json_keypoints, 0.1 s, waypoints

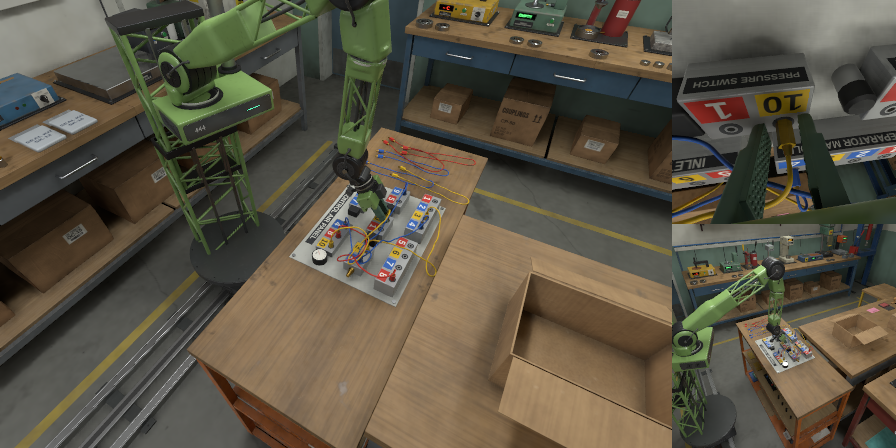R 748 246 49, 45 27 -85, -51 86 0, 26. Base. Camera 1244 -409 883, -51 45 -73, 66 75 0
{"arm": {"points": [694.0, 212.9, 151.0, 759.8, 225.6, 48.9, 736.0, 265.5, 49.0]}, "base": [0.0, 0.0, 0.000]}

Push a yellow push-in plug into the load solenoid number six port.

{"arm": {"points": [691.9, 212.8, 151.7, 759.5, 224.8, 50.4, 734.8, 266.2, 50.3]}, "base": [-0.2, 0.4, 0.000]}
